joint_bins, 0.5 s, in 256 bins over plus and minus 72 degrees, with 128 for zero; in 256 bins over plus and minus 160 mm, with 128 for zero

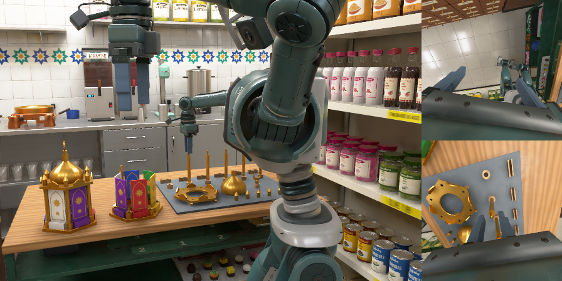R joints 22 89 -30 73 92 -82 -40, 350 -642 178, -1 0 -100, 41 -91 0, 30. L joints 9 125 19 109 133 -102 28, 305 359 484, 0 0 -100, 0 -100 0, 110. Torso joints 439. Base. Camera 127 1002 538, 7 -98 -19, -100 -7 -1

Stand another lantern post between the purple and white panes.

126 127 126 127 129 133 127 69 128 128 128 128 128 128 128 255 128 128 128 128
